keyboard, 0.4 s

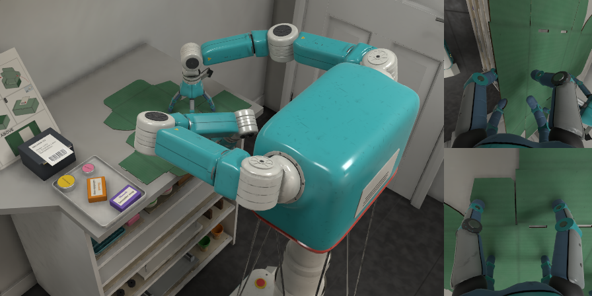R -64 1152 1361, 0 100 0, 6 0 -100, 126, tips 0 -73 123, 74 0 123, 0 73 123, -73 0 123. L 4 1142 1169, -43 81 39, -90 -41 -14, 55, tips 0 36 122, 33 0 122, 0 -32 122, -30 0 121. Base. Camera 1164, 2 70 71, 100 -3 0

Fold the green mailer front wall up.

R> thumb 0 1 1 index -1 0 1 middle 0 -1 1 L> a18 r39 w16 z21 thumb 0 6 1 index 14 0 3 middle 0 -14 3 ring -9 0 2
